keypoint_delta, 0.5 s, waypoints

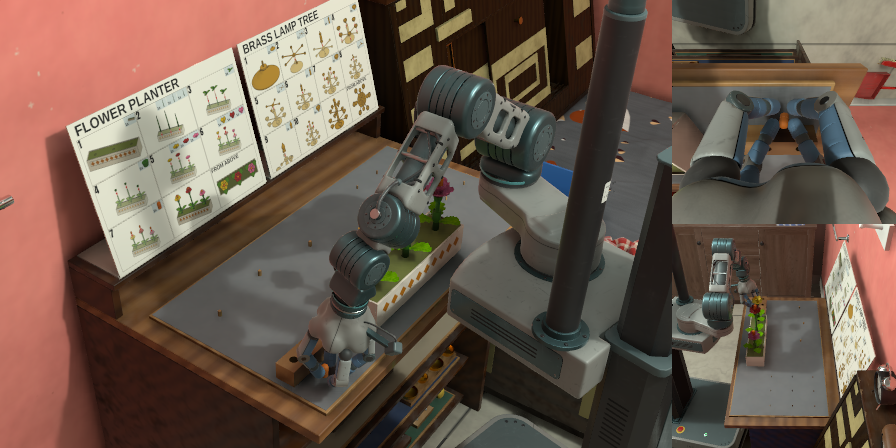R 2 1054 1091, -15 98 11, -98 -14 -16, 22, tips 0 -20 157, 19 0 156, 0 21 157, -22 0 157. Camera 1089, 0 57 82, 100 -1 0

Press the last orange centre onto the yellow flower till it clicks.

R506499495508500492516504494t500500500i500500500m500497499r503500499
